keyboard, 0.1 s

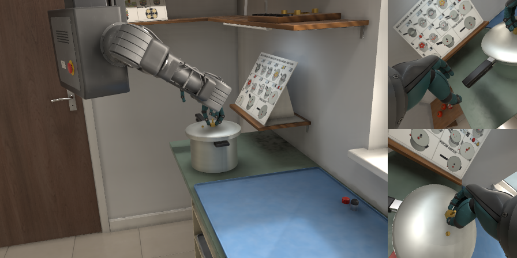R 55 488 1601, -1 100 -1, 100 1 -4, 19, tips 13 29 124, 23 63 125, 6 63 124, -10 43 56. L -36 443 1866, 1 100 1, -100 1 -4, 60, tips 15 -9 124, 21 -84 125, 4 -84 125, -12 -85 122. Base. Camera 687, -2 31 95, 100 6 0

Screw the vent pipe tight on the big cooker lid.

R> z4 thumb 0 -2 0 index 0 2 0 middle 0 2 0 L> x1
